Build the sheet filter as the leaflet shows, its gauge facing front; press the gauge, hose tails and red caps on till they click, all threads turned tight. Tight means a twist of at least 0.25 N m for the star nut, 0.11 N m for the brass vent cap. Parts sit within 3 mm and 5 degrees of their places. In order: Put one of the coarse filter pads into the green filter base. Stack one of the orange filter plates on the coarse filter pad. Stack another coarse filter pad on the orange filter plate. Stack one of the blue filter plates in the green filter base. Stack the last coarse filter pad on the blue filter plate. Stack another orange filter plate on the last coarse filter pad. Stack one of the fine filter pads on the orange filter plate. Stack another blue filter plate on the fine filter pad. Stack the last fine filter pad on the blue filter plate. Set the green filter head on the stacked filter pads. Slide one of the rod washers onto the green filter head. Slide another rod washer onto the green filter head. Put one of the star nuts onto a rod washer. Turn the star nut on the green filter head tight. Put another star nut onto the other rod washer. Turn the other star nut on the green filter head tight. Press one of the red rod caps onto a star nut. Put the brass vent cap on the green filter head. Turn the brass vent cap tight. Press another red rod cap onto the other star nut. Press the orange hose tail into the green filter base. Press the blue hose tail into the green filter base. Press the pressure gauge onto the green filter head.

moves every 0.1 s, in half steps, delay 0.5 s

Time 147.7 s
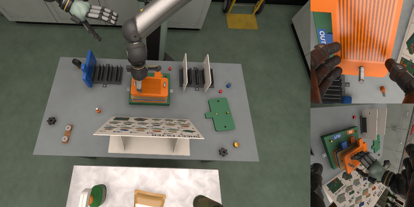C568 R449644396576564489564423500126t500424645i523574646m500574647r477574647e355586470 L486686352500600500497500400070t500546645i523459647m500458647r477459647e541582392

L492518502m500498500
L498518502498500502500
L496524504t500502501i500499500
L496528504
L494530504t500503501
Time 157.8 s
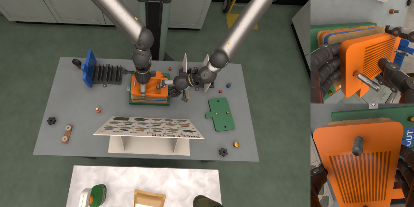C568 R490695354499600500501500600104t500437646i523559647m500559647r477559647e441581395 L515693346425566501434425502054t500535645i523464647m500463647r477462647e601596402

R486494503514500499500t500523502i500489501m500489501r500489501 L492478504m500512497
R488494499512500499500 L492476498i500510498
R490494495504500500500 L494474494i500511497m500512497r500513497
R492494492496500500500t500523502i500486501m500487501r500488501 L497474490r500513497
R498494494490500501500 L499474490i500512497m500513497r500514497
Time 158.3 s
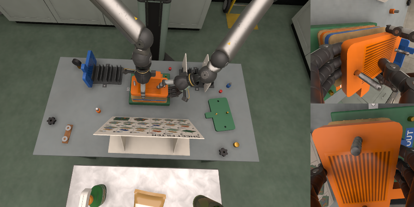C568 R490695355499600502501498600105t500436646i523558647m500558647r477558647e441581395 L516694346425566500434425503052t500535645i523465647m500465647r477464647e602596402

R502494496486500501500m500485501r500485501 L504474492i500512497
R506494500486500501500 L506476494i500512497r500515497
R508494504488500499500 L506476500m500514496
R509494510 L506476506i500511498r500517497
R505494512500502500500 L504476508r500517496
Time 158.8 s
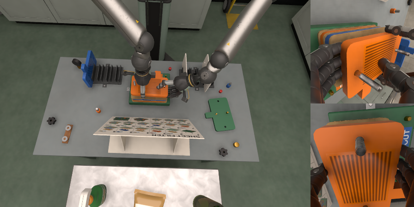C568 R490695354500600506502494600105t500438646i523560647m500560647r477560647e443583395 L516694346425566501434425502052t500535645i523465647m500465647r477465646e601597402

R501494514506502500500 L501476512r500517496
R497494512510502497500t500521502i500487502m500487502r500487502 L497474512m500513497
R490492509514502497500i500488501m500488501r500489501 L492474508r500517496
R488494505514500499500 L490474505
R488494499512500499500 L490474499m500514497
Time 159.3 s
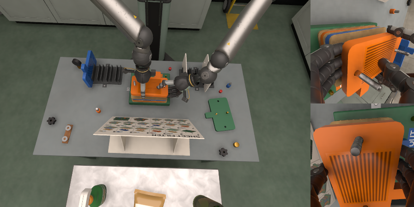C568 R490695354500600497501503600104t500437646i523560646m500559647r477559647e440581395 L516694346425566501434425502051t500535645i523467646m500466646r477465647e602597402

R490494495506500500500 L492474494
R494494492498500500500 L495474490
R498494492490500501500 L499472490
R504494494486500501500t500519502 L504474492i500513497m500515497r500517496
R504494498490500501500 L502474494
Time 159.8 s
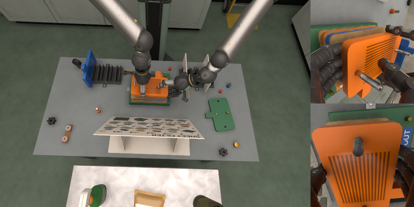C568 R490695355500600506501494600105t500436645i523558647m500558647r477558647e442582395 L516694346425566500434425502051t500535645i523466647m500466646r477466647e602597402

R500494504502500500500i500485502r500486502 L500476500
R498494504506502500500 L498476502
R498494504504502500500 Lr500518495
Rt500519502m500486502 Lr500519495
Lm500515496
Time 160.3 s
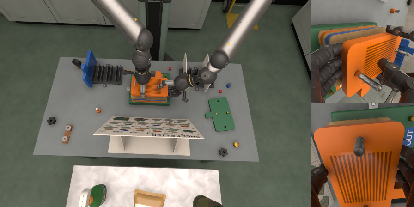C568 R490695354500600501501499600105t500438646i523561646m500561646r477561646e441582395 L516694346425566501434425502051t500535645i523467646m500466647r477465647e601597402

Rt500521502m500486501r500486501 L498476502
Rt500522502
Ri500485501m500485501 Lm500516496r500520494
L498478500504500496500
R498494502506502500500 L498484498512500495500i500512498
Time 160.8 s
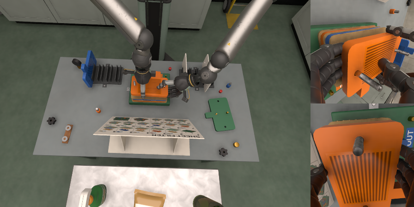C568 R490695354500600501501499600105t500438646i523560647m500560647r477560647e441582395 L516694346424565501435424502051t500535645i523467646m500466647r477465647e602597402

L498488496518502495500
R498492502506500500500 L500488496520502495500r500521494
L500486496518500495500i500508498
R498488502t500521502i500486501m500487501r500487501 L502480498i500506499
R498486502 L504476500i500504499m500513497
R498484502500500498500 L506474502i500503499r500522493
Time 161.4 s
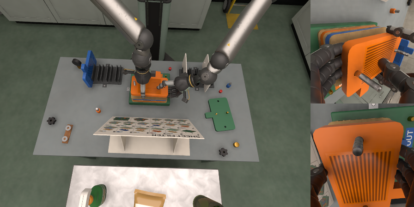C568 R490695354500600502501498600104t500437646i523560647m500559647r477559647e441582395 L516694346424565503435424499050t500535645i523468646m500467647r477465647e600597401

R498482502498500498500 L506472502i500503500m500513497r500523493
Li500502500
R498482502 Li500502500m500513497
Rt500520502i500487501m500488501r500488501 Li500502500r500525492
Li500501499r500526491
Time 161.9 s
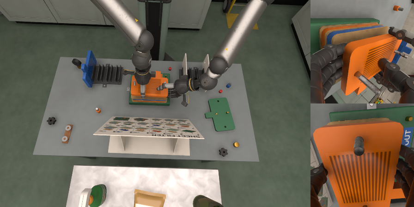C568 R490695354500600505501495600104t500437646i523560647m500559647r477559647e442582395 L516695345425565511434425491049t500535645i523472646m500468646r477465647e596599400

R498482502 Lr500527491
Li500501499
Rt500510502i500494501m500494501r500494501 L504482502498500494500i500500499m500514496r500528490
R498482502500502500500t500501500i500501500m500500499r500500499 L502490504490500495500r500529490
Rt500499500m500501500r500501500 L502498506484500495500i500499500r500529490
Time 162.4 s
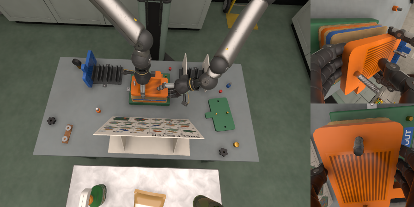C568 R490695354500600504501496600105t500437646i523559647m500559647r477559647e441582395 L516694345424564510435425491050t500535645i523469647m500467647r477463647e597599400

R498488502500500500500i500501500 L502502506482500495500
R492490504498498500500t500499500m500501500r500501500 L508502506486500495500i500498501r500525491
R482480503496500500500t500499500i500501500m500502500r500502500 L516498503m500508498r500522492
R470472504496500500500t500495500i500505500m500505500r500505500 L528492501m500505499r500518493
R460478506t500493500i500508500m500508500r500508500 L540486500m500502500r500515495
R466484508t500495500 L542484500m500500501r500513495
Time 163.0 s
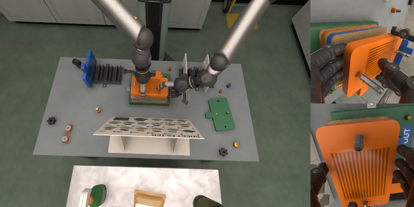C568 R490693354500600504502496600107t500436646i523561647m500561646r477560646e441581395 L516695346424565503435424499046t500535645i523469646m500471645r477470645e599598401

R486490507 Lm500498501r500510497
Lm500492501r500488504
L502506504m500492501r500482506
R496500500 Lr500482505
Lr500489503
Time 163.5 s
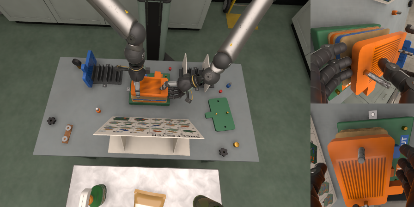C568 R483689354500600501502499600119t500430645i523567647m500567646r477567647e435577396 L521694344425566499434425503041t500535645i523467647m500476645r477483642e603598403

hold
R496494504 L500498508
R496496504 Lm500499500
hold
R498498502 L498498502
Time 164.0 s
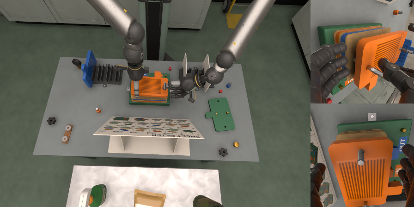C568 R483688354500600501501499600123t500429645i523569646m500569646r477569646e433577396 L523694345426567501433426502049t500535645i523467647m500468646r477471646e604596403

hold
R496496502t500501499i500498500m500497500r500498500
R484496503t500505499i500494500m500494500r500494500
R472498505t500508499i500491500m500491500r500491500
R470500504t500510500i500490500m500490500r500490500
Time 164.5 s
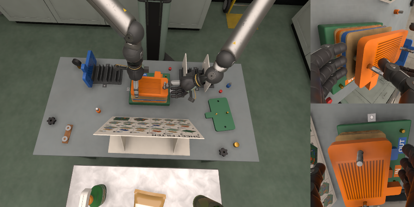C568 R482688355500600501501499600123t500429645i523569646m500569646r477569646e433577396 L523694346426567501433426502050t500535645i523467647m500467646r477468647e604596403

R474502503t500510500i500489500m500489500r500489500
R484500503t500508500i500489500m500489500r500489500
Rt500507500i500489500m500488500r500488500
Rt500506500i500489500m500488500r500488500
Rt500507500i500488500m500488500r500488500
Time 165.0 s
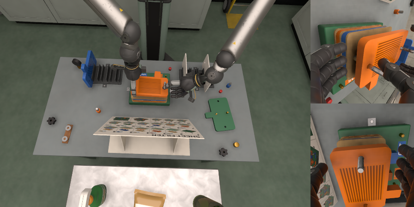C568 R479688355500600501501499600110t500435645i523562647m500562646r477562647e430576396 L523694346426567501433426502050t500535645i523467647m500467646r477468647e604596403

Rt500508500i500488500m500488500r500488500
Rt500510500i500488500m500490500r500490500
Rt500510500i500495500m500495500r500495500
Rt500510500i500495500m500496500r500496500
Rt500510500i500498500
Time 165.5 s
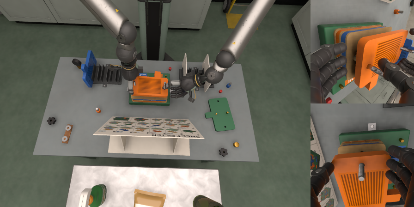C568 R476688355500600501501499600082t500445645i523546647m500545646r477545647e428576397 L523694346426567501433426502050t500535645i523467647m500467646r477468647e604596403

Rt500506500i500499500m500500501r500499500
Rt500509499i500494499m500494499r500494499
Rt500501500i500499500m500499500r500499500
Rt500503500
hold
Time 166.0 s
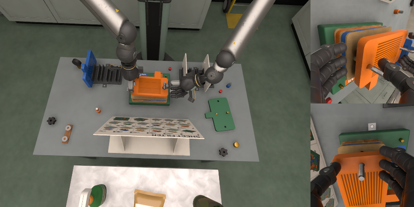C568 R476688355500600501501499600060t500457645i523535647m500534646r477534647e428576397 L523694346426567501433426502050t500535645i523467647m500467646r477468647e604596403

R500500502t500502500
Rr500501500
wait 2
R498508502
R498518502
R498522504
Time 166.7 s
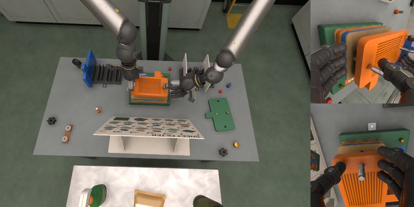C568 R476688355500600501501499600050t500464645i523532647m500532647r477532647e428576397 L523694346426567501433426502050t500535645i523467647m500467646r477468647e604596403

R500522504
R498516502498500500500
R496512502
R496510502
R496508502
R496504502
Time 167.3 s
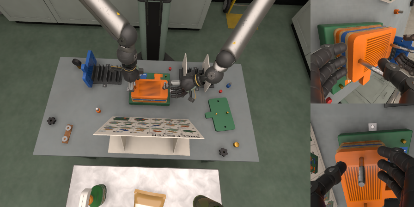C568 R476692355500600502501498600050t500465645i523532647m500533646r477533647e429579396 L523694346426567501433426502050t500535645i523467647m500467646r477468647e604596403

hold
hold
R498472502t500499500i500502500m500502500r500502500e502478502 L498474502t500498500i500502500m500501500r500502500
R498442502t500495500i500506500m500506500r500505500 L498450504t500495500i500505500m500505500r500506500
R498416504t500492500i500509500m500509500r500509500 L502446508504490496500t500492500i500508500m500508500r500509500
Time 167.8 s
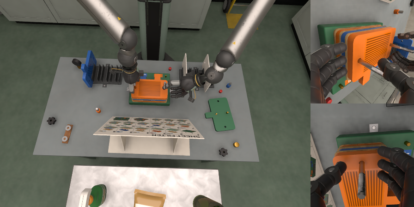C568 R476696355500600501501499600050t500465645i523532647m500533647r477533647e429581396 L523694346426567501433426502050t500535645i523467647m500467646r477468647e604596403

R500404506t500489500i500511500m500511500r500511500 L507456512509478489500t500489500i500511500m500511500r500511500
R505408510504508496500t500488500i500512500m500512500r500512500 L507468514511472487500t500488500i500511500m500511500r500506500e523480513
R509424514508516492500t500487500i500512500m500512500r500512500 L509478512513470485500t500495500i500505500m500504500r500506500e519490511
R513450519511524487500t500487500i500512500m500512500r500512500 L509486512513470485500t500495500i500504500m500505500r500504500e512488507
R515474525515530485500t500487500i500512500m500512500r500512500 L507490512513470485500t500497499m500501500r500503499e506486504
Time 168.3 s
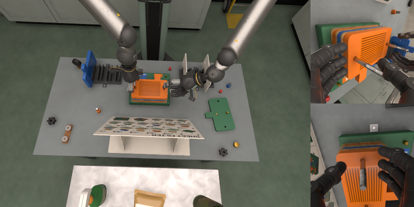C568 R476690354500600501501499600052t500464645i523534647m500534647r477534646e428577397 L523689346426567500433426502047t500533645i523469647m500468646r477469647e606593404

R515486527517532483500t500487500i500512500m500512500r500512500 L507490512513470485500t500490497i500506499m500505499r500506498e502484502
R518490531517534483500t500487500i500512500m500512500r500512500 L507488512513468485500t500498500i500501500m500501500r500501500
R520492533517536481500t500489500i500512500m500512500r500512500 L509488512515466485500t500495498i500503499m500503499r500503499
R522492535517536481500t500488500i500511500m500511500r500511500 L509488514515464483500t500503502i500498501m500500501r500498501
R522494535517538481500t500493501i500508500m500508500r500508500 L511490517519454477500i500499500
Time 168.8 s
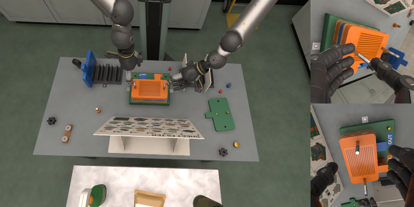C568 R478669357506600505513494599084t500449645i523551647m500551647r477551647e423565400 L526682348435575490428435476025t500522645i523480647m500479646r477480647e613587409

R522494533517538481500t500493500 L513488519525446473500
R520494533517538481500 L515486519527440473500i500499500
R520492533517538479500t500497499 L517486519529434470500e444468467
R522492535517536479500 L517488519527430475500
R522494535517538481500 L517490519525428477500
